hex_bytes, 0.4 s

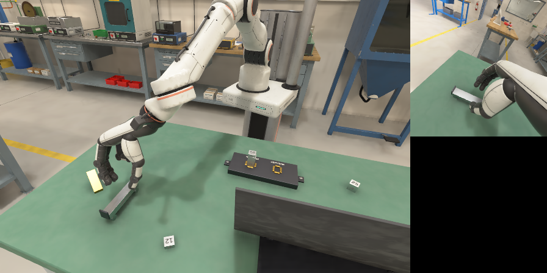R -223 416 414, -9 97 -25, -94 0 34, 47, tips 21 32 176, 34 101 178, 9 101 178, -14 57 94, -30 55 85. Base. Camera 494, 1 55 84, 100 -1 0

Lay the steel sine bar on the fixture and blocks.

84B7FB9CF800800800A78800800800800800800800800800800800800800800800800800800
